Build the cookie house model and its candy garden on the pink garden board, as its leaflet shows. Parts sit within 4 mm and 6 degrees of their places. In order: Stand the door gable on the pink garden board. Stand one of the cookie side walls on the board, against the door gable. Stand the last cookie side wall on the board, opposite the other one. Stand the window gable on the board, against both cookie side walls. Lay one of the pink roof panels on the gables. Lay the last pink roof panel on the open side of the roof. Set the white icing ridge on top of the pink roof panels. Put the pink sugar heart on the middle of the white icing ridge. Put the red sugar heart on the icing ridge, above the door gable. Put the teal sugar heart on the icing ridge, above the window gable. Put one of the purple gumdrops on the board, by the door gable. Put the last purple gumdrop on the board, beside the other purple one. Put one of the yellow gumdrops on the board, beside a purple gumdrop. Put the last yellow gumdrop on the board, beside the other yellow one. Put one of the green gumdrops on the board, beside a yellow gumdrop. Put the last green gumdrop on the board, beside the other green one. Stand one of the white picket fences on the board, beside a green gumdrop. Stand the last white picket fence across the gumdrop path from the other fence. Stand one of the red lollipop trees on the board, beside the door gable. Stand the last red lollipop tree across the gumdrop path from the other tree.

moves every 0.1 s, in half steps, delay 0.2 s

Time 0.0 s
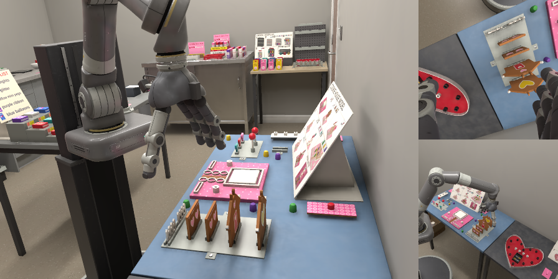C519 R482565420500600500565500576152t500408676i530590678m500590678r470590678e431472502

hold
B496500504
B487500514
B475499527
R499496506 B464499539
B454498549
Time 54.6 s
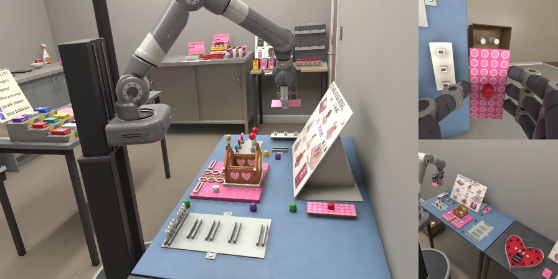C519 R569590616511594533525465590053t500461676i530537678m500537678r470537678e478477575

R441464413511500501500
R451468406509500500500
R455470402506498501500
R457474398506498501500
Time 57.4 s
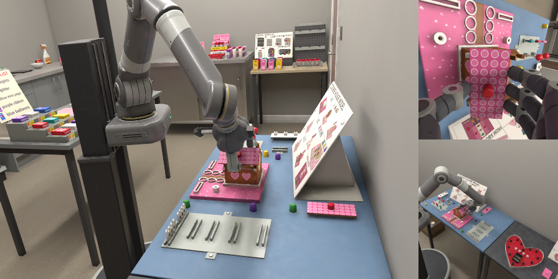C519 R515600495517577562520436574053t500461676i530537678m500537678r470537678e458484513

R499500502500502500500
R501502503e491498496
R501504503e490500493
R500508504e494502495
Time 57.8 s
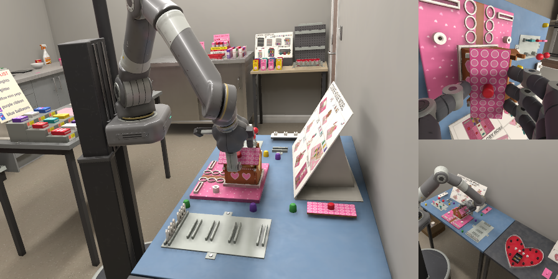C519 R515600495517577562521436574053t500461676i530537678m500537678r470537678e457484513

R501508507e496502498
R503508508e496500498
R501508507e495500496
R502508505e495502496
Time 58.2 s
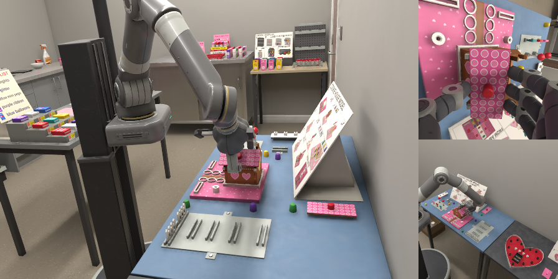C519 R515602497517577562521436574053t500461676i530537678m500537678r470537678e456485512

R502508505e497502496
R502506505e497500496
hold
R500502500498500499500
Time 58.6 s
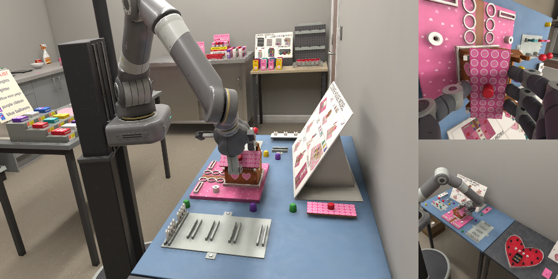C519 R516604498517577562521436574053t500461676i530537678m500537678r470537678e456485511

R500500500
hold
Rt500506499i500497500m500497500r500496500
Rt500501500i500499500m500499500r500499500
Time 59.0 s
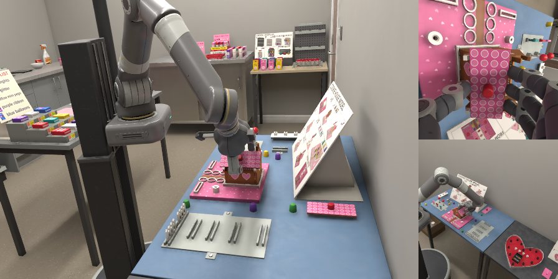C519 R516604498518577561520436574055t500460676i530538678m500538678r470538678e455485511

Rt500499500i500501500m500501500r500501500
Rt500498500i500503500m500503500r500503500
Rt500497500i500504500m500504500r500504500
Rt500495500i500505500m500505500r500505500
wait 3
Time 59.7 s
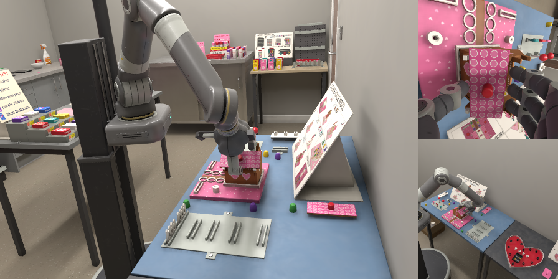C519 R516604498518577561520436574066t500454676i530543678m500543678r470543678e455485511

Ri500501500
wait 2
R495484487t500507500i500493500m500493500r500493500e486500493
R492468474500502500500t500512500i500488500m500488500r500488500e473498492
R491466472500508500500t500512500i500488500m500488500r500488500e476492500
R495472478499516502500t500512500i500488500m500488500r500487500
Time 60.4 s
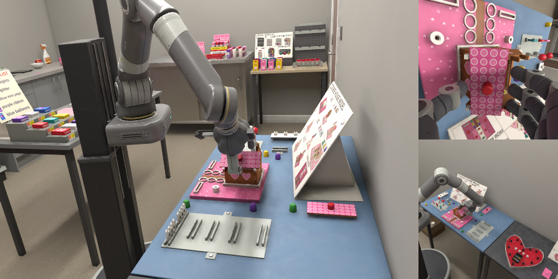C519 R515600494519577561522436574051t500461676i530536678m500536678r470536678e452485510

R496478480497526501500t500503500i500499500m500499500r500498500
R496480480495534502500t500510497i500495499m500495499r500494498
R495482482495536502500t500505500i500495500m500495500r500496500
R498484486496536503500i500495500m500495500r500496500
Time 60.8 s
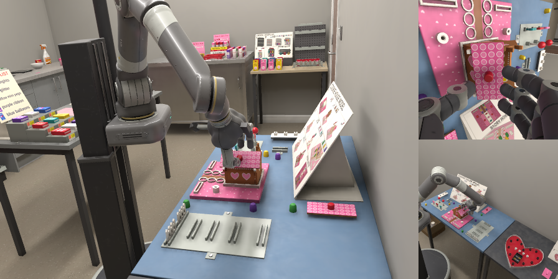C519 R514595490528579555535438570038t500468676i530530678m500530678r470529678e448480514

R500486487496536503500t500500501i500499500m500499500r500500501
R500486487495536502500t500511497i500495499m500495499r500494499
R499488488496536505500t500501500i500500501m500500501r500499500
R499488488496536505500t500506498i500497499m500497499r500496499
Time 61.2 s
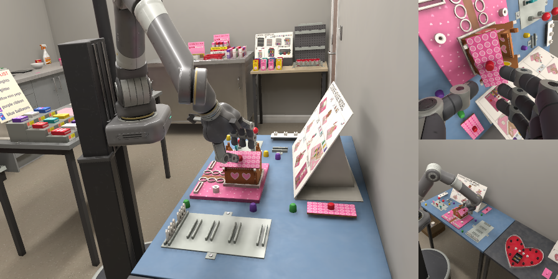C519 R514592486540581543555441559028t500474675i530525678m500525678r470525678e445475522

R501490489496536503500t500496501i500501500m500501500r500502500
R500490491496536503500t500497501m500501500
R499490488496536505500
R501490489497534505500
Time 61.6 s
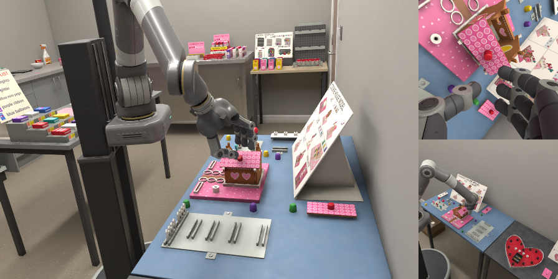C519 R514590483548584526573445540026t500475675i530524677m500524678r470524678e442470530

R502492490497534505500
R501492489497536505500
R502492490497536505500
R502494490497536505500
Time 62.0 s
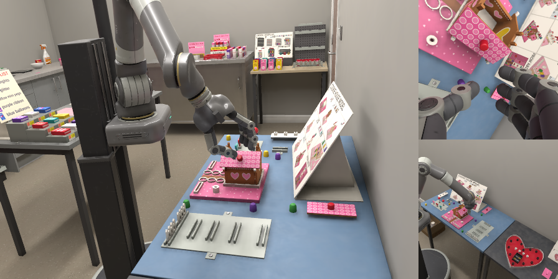C519 R515588481550586513583448522027t500474675i530524677m500524678r470524678e441467538

R501496487500536504500
R503496488500536504500
R504498486499536506500
R504500486499536506500
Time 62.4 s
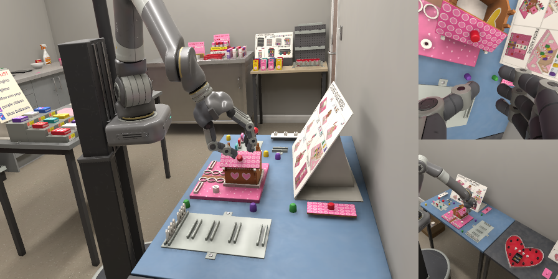C519 R515587477548588498588452495027t500474675i530524678m500524678r470524678e440465543

R504500486500536504500
R502498486500534504500
R505500485502536505500
R508502484502536505500
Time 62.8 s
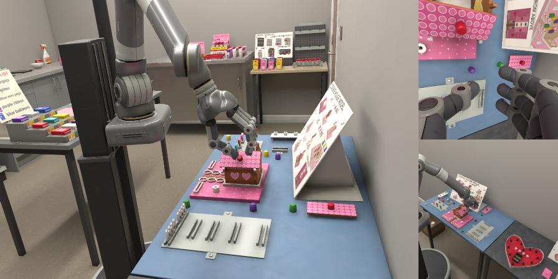C519 R516587474542590486585456471027t500474675i530524678m500524678r470524678e441464547

R508504484501536507500
R505504485502536505500
R506506483503536504500
R505508480502536505500
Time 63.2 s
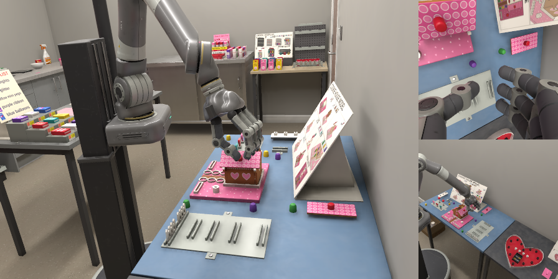C519 R517588470533592477575460447027t500474675i530524678m500524678r470524678e445465548

R507510481502536505500
R508508482503536504500
R507510481503536504500
R506510478503536504500
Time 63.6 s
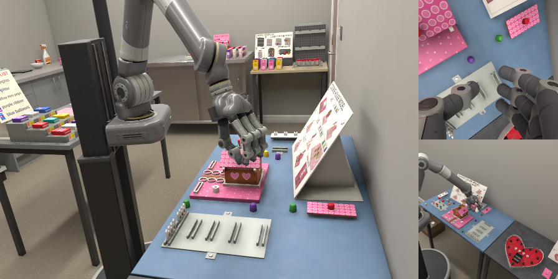C519 R518590466524593472561463430027t500474675i530524678m500524678r470524678e453467548

R508512479505536504500
R508512479505538503500
R508514477504536502500
R507514477504536502500
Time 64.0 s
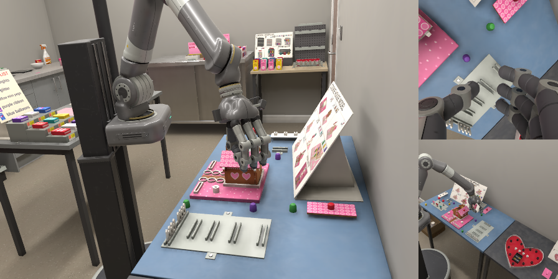C519 R519593460513595470536468412027t500474675i530524678m500524678r470524678e462470547

R508514477504536502500
R510516478504534502500
R509516480504534502500
R511514481504536500500
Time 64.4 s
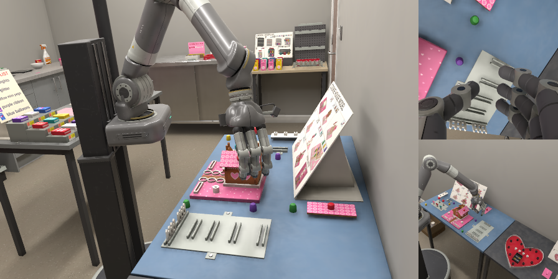C519 R521596455503596471511471405027t500474675i530524678m500524678r470524678e473476545

R515512483504536500500
R515512483504536500500
R517514483505534498500
R517512483505534498500
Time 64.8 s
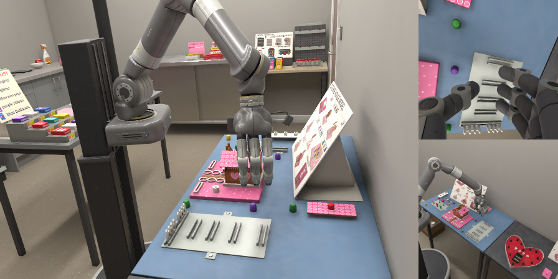C519 R524599452496597476484475404027t500474675i530524678m500524678r470524678e482483543

R518512486505536498500
R520512490505536498500
R522512490504536497500
R524510491504536497500
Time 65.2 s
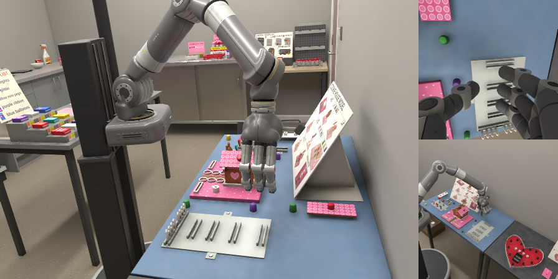C519 R528602449491598482457480412027t500474675i530524678m500524678r470524678e490491540

R527510495504534497500
R527510495504534497500
R529510496504536495500
R532508497504536495500
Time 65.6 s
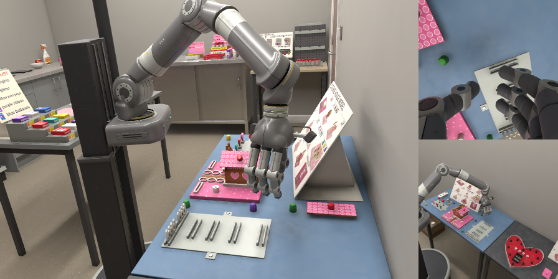C519 R533604448489598487437482424027t500474676i530524678m500524678r470524678e496499537

R535506501504534495500
R536506504503534495500
R539506507503536495500
R540506508503536495500
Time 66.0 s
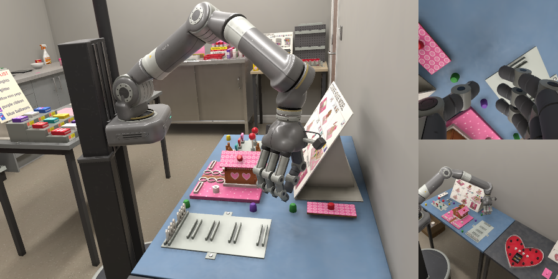C519 R541606448489599493418487444027t500474675i530524678m500524678r470524678e500507533

R544506510503536495500
R545504512503534495500
R546506515503534495500
R548506516501536494500
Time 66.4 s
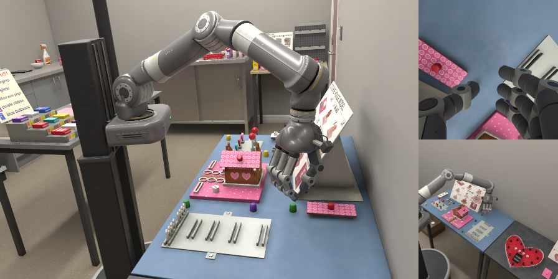C519 R552607451492600498404491472027t500474675i530524678m500524678r470524678e504514532

R549508514500536496500
R548510516501534494500
R546514515501534494500
R547514513499536493500
